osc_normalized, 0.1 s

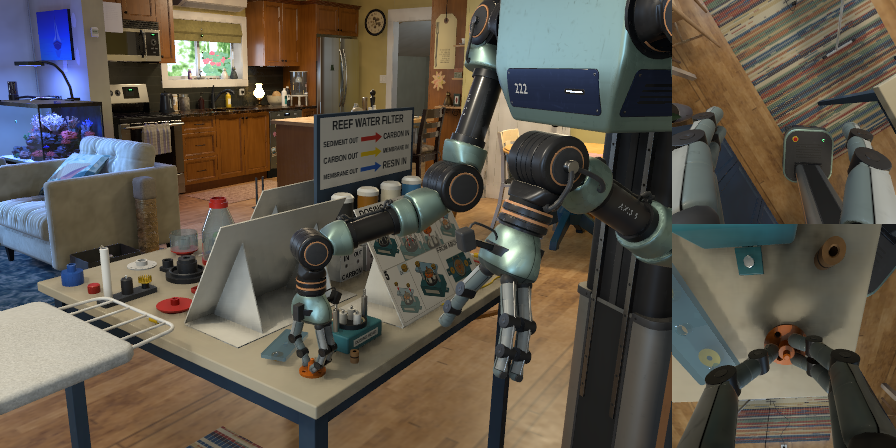R 456 -210 823, 0 0 -100, -55 83 0, 10, tips 0 -14 146, 12 13 147, -12 14 147. L 368 243 1062, 34 0 -94, 0 -100 0, 126, tips 0 75 145, 12 -74 147, -12 -74 147. Base. Camera 749 845 1386, -30 -92 -25, -95 31 1

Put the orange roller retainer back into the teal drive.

[0.000, 0.000, 0.000, 0.000, 0.000, 0.000, 1.00, 0.000, 0.032, -0.011, 0.000, -0.023, -0.005, 0.000, -0.008, -0.007, 0.000, 0.000, 0.000, 0.000, 0.000, 0.000, -1.00, 0.000, 0.000, 0.000, 0.000, 0.000, 0.000, 0.000, 0.000, 0.000, 0.000, 0.000, 0.000]
